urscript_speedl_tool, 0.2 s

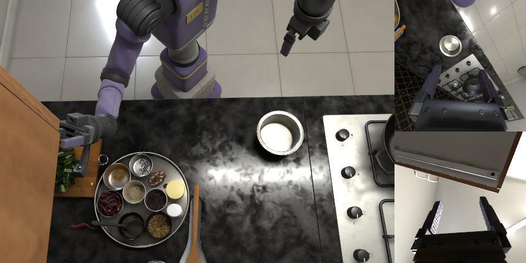R -297 685 212, -35 -84 -43, 91 -19 -36, 68. L 216 668 431, 0 100 0, 69 0 72, 68. Camera 1084, 0 95 31, 100 0 0

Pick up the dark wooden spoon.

speedl(in_tool([0.207, 0.015, -0.143, -0.97, 0.74, -1.15]), a=5) # right
rq_move(0) # right
speedl(in_tool([0.000, 0.000, 0.000, 0.00, 0.00, 0.00]), a=5) # left
rq_move(0) # left
